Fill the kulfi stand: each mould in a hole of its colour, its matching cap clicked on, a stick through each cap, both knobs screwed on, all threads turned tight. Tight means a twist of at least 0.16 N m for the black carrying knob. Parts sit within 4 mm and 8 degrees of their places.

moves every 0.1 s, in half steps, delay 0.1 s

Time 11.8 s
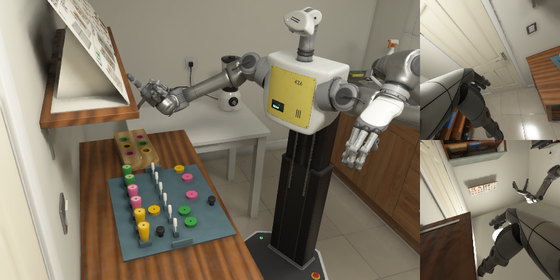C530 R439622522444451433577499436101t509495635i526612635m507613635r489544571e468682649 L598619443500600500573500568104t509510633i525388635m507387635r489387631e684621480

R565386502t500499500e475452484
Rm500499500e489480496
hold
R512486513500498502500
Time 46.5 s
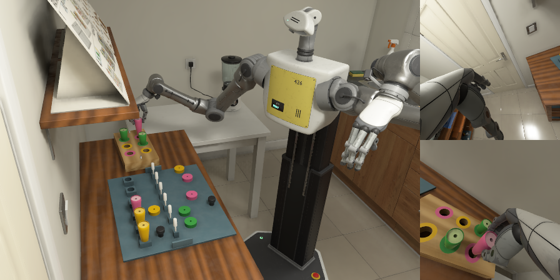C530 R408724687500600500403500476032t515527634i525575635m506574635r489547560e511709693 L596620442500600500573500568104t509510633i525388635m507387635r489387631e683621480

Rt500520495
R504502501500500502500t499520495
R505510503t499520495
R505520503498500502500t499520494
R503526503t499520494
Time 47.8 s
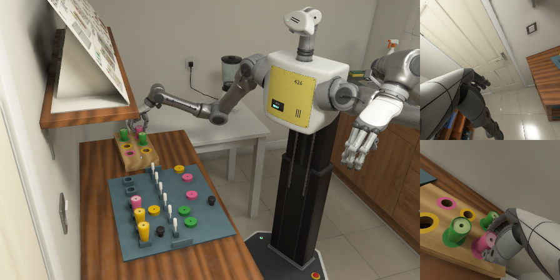C530 R409737688499600499403498476032t515527634i525575635m506574635r489547560e516712691 L596620442500600500573500568104t509510633i525388635m507387635r489387631e683621480

Rt499520495
Rt499510498i500495499m500496499
R502496502t500499500i500499500m500499500
Ri500501500m500501500
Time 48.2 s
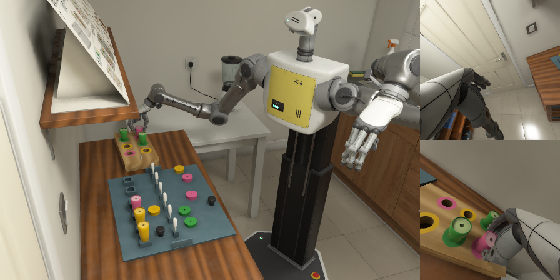C530 R409737688499600499403498476032t515527634i526575635m506574635r489547560e516712691 L596620442500600500573500568104t509510633i525388635m507387635r489387631e683621480

hold
Rt500501500i500501500m500501500
Rt500499500i500501500m500501500
Rt499495500i499505500m500505500
Rt499491500i500509500m500509500r500498505
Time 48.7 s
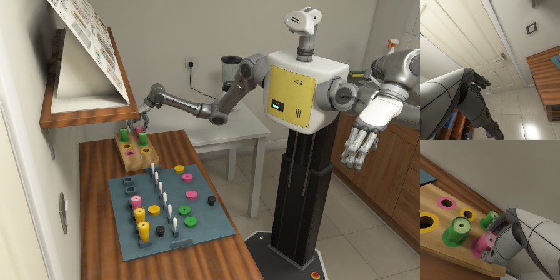C530 R409737688499600499403498476036t514524634i526577635m506576635r489547560e516712691 L596620442500600500573500568104t509510633i525388635m507387635r489387631e683621480

R502492500t499493500i500507500
R502480500r500499506
R502464500r500499506
R503452497r500499505
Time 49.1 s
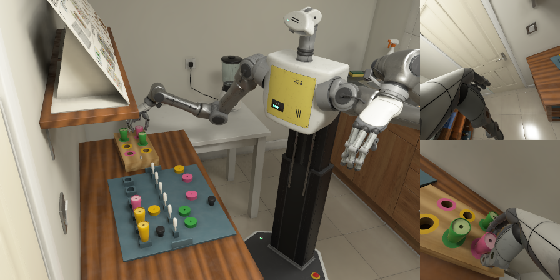C530 R409734688498600499403498476052t513517634i526585635m507585635r489545566e515711692 L596620442500600500573500568104t509510633i525388635m507387635r489387631e683621480

R505450477500496500500r500499504
R508456446500492500500
R511464421500490500500
R515470403500488498500
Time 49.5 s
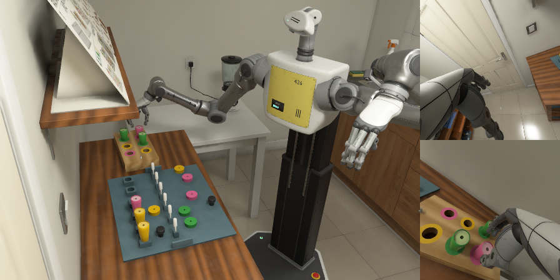C530 R410725682498600499404498473053t513516634i526585635m506585635r489544571e513711692 L596620443500600500573500568104t509510633i525388635m507387635r489387631e683621480

R517476395500484498500e482512461
R517480395498484500500
R517486395498484500500
R517488393498484500500
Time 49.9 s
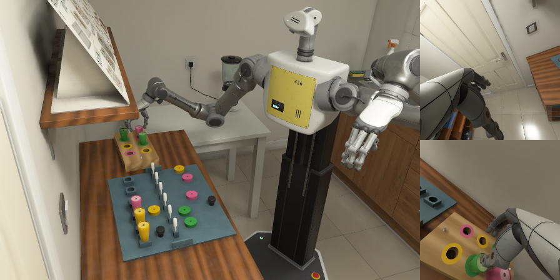C530 R413720660498600500407498464053t513516634i526585635m506585635r489544571e510713684 L596620442500600500573500568104t509510633i525388635m507387635r489387631e683621480

R517488393500486500500
R517492395500486498500
R517494393498484498500
R517494393498484500500
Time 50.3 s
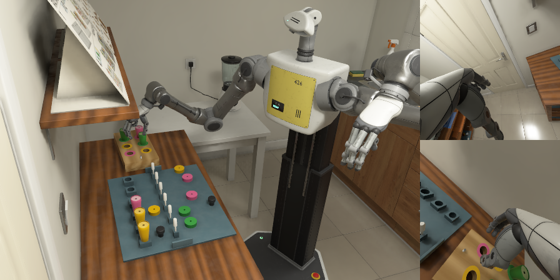C530 R416718636499600500411499454053t513516634i526585635m506585635r489544571e506714675 L596620442500600500573500568104t509510633i525388635m507387635r489387631e683621480

R517494395498484500500
R517496395500484500500e483502437
R517498395500486500500
R517498393498486500500
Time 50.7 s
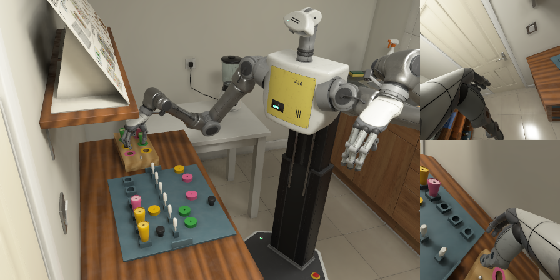C530 R419717613499600500417500444053t513516634i526585635m506585635r489544571e502715663 L596620442500600500573500568104t509510633i525388635m507387635r489387631e683621480

R517500393498484500500
R517500395498484500500
R517502395498484500500
R517502395500486502500
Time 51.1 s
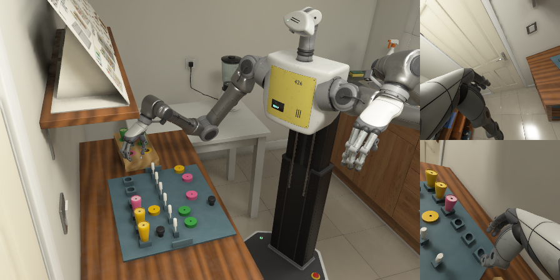C530 R423718589500600500424500435053t513516634i526585635m506585635r489544571e499714650 L596620442500600500573500568104t509510633i525388635m507387635r489387631e683621480

R517504395500486502500
R517506395498484500500
R517510395498484500500
R516514397498486500500
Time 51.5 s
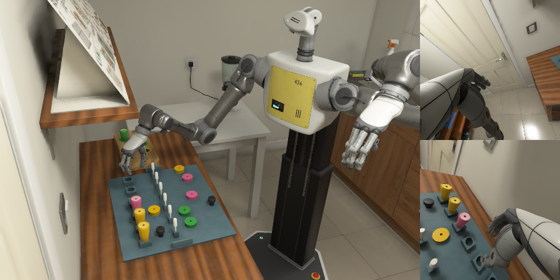C530 R426719565500600500432500426053t513516634i526585635m506585635r489544571e496712637 L596620442500600500573500568104t509510633i525388635m507387635r489387631e683621480

R515520403498486502500
R513524413498488502500
R510528435498490502500
R507526467
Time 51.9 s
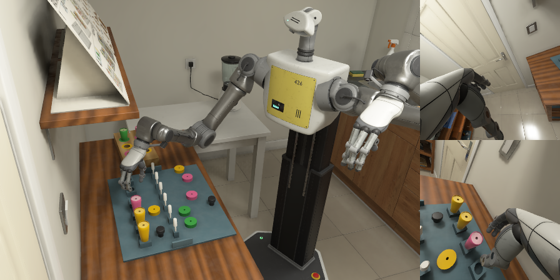C530 R429724543500600500440501420053t513516634i526585635m506585635r489544571e495708624 L596620442500600500573500568104t509510633i525388635m507387635r489387631e683621480

R505518489498498500500
hold
R499500504
hold
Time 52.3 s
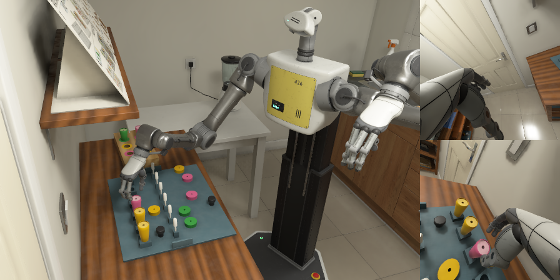C530 R430728538500600500442500418053t513516634i526585635m506585635r489544571e496708621 L596620442500600500573500568104t509510633i525388635m507387635r489387631e683621480

hold
hold
hold
R499498506
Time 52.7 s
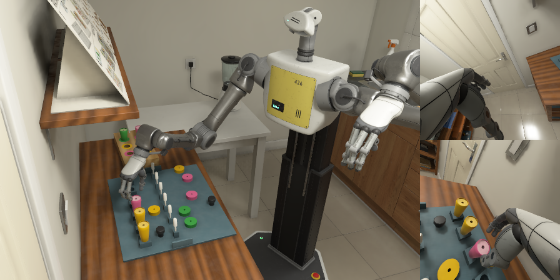C530 R430728538500600500442500418053t513516634i526585635m506585635r489544571e496708621 L596620442500600500573500568104t509510633i525388635m507387635r489387631e683621480

hold
hold
hold
R499508504
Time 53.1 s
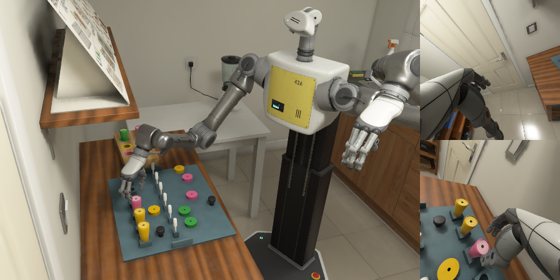C530 R430728538500600500442500418053t513516634i526585635m506585635r489544571e496708621 L596620442500600500573500568104t509510633i525388635m507387635r489387631e683621480

R501520504
R501536504
R501544504t500502500i500498500m500498500
R499538504t501505500i500495500m500495500
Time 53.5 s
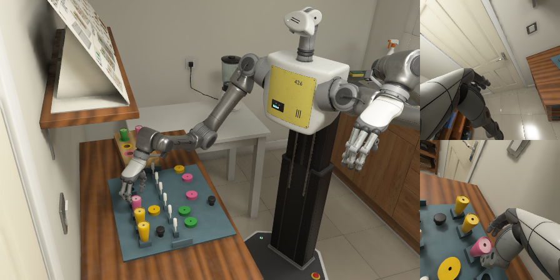C530 R430732538500600500442500418053t513516634i526585635m506585635r489544571e497709622 L596620442500600500573500568104t509510633i525388635m507387635r489387631e683621480

R499526504t501508500i500491500m500492500
R502512502t502510500i500490500m500490500
R502504502t500502500i500499500m500499500
Rt500508499i500497499m500497499r500500498
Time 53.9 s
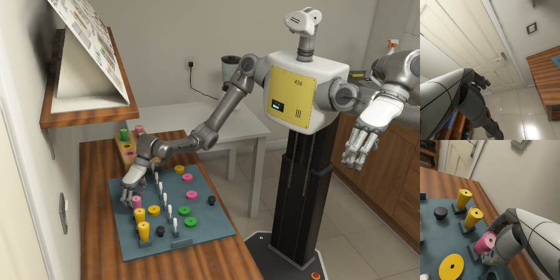C530 R430739539500600500442500418037t514524634i526577636m506577635r489544571e498710623 L596620442500600500573500568104t509510633i525388635m507387635r489387631e683621480

Rt501515496i499493498m500494497r500500497
Rt502521495i499488498m500489497r500500497
Rt501519495r500500497
Rt501518495i499488497r500500497
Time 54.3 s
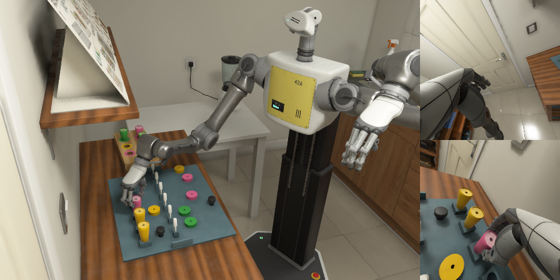C530 R430739539500600500442500418032t515528633i526576635m507575634r489544568e499711623 L596620442500600500573500568104t509510633i525388635m507387635r489387631e683621480

R501496504t500512497i499492498m500494498r500500497
R501486504t500513497r500500497
R499472504t501513497m500495499r500501497
R499456506t501514497r500501497
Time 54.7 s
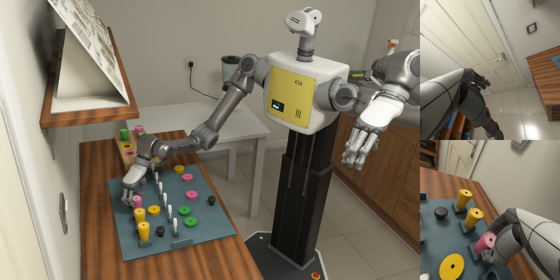C530 R430738539500600500442500418032t515527634i526575635m507574635r489544565e498710623 L596620442500600500573500568104t509510633i525388635m507387635r489387631e683621480

R497446514t501514497r500501497
R491446539500502500500t501516496i499491498m500494498r500501498
R483452566500504500500t501518496i498490498m500492498
R479460586500506500500t501520495i498489498m499491497r500501499
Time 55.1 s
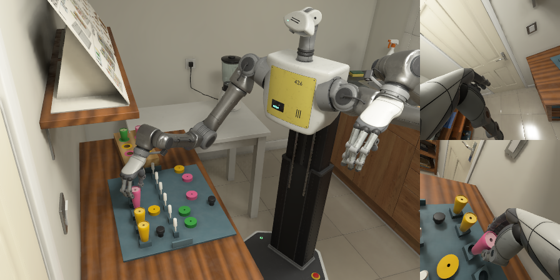C530 R429728542500600500442500419032t515527634i526575635m507575635r489545561e496709625 L596620442500600500573500568104t509510633i525388635m507387635r489387631e683621480

R475466597500506498500t501520495
R473474603500506498500t501520495
R473478603500506498500t501519495i499489497m500492497e492504554
R475482603500506498500t501519495e495502552
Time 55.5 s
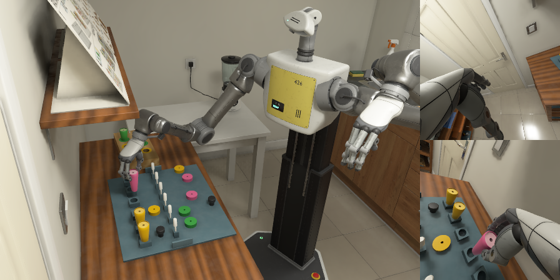C530 R424720562500600499438499421032t515527634i526576636m506574635r489546560e493710636 L596620442500600500573500568104t509510633i525388635m507387635r489387631e683621480

R475486605502506500500t501519495
R473488605502506500500t501520494
R473488607500506498500t501520494
R473490605500506498500t501519494
